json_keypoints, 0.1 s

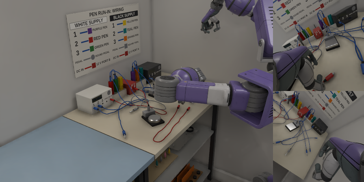R 598 -147 1158, -22 -27 -94, 90 30 -30, 13, tips 17 27 106, 18 67 107, 6 43 74, -10 40 66. L 544 172 838, 16 -4 -99, -89 -44 -12, 20, tips 16 -22 107, 17 -70 108, 7 -43 74, -10 -40 66. Base. Camera -411 999 1456, 78 -48 -40, -54 -84 -5
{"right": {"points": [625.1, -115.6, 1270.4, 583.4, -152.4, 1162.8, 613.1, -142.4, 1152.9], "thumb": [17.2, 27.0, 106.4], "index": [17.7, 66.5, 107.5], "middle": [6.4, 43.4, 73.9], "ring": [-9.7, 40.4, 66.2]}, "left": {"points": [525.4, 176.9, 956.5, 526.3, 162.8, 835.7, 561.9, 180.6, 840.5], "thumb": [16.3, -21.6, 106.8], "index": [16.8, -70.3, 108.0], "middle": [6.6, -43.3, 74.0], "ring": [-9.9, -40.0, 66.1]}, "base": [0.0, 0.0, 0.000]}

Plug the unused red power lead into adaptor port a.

{"right": {"points": [625.1, -115.4, 1270.4, 583.2, -152.4, 1162.9, 613.3, -142.3, 1152.9], "thumb": [17.3, 27.1, 106.4], "index": [17.6, 66.5, 107.4], "middle": [6.5, 43.4, 74.0], "ring": [-9.7, 40.4, 66.3]}, "left": {"points": [523.5, 181.5, 956.1, 520.9, 167.7, 835.8, 550.5, 182.4, 838.0], "thumb": [16.8, -25.0, 106.3], "index": [17.3, -66.7, 107.4], "middle": [6.6, -43.7, 73.7], "ring": [-9.9, -40.6, 66.5]}, "base": [0.1, 0.0, 0.000]}
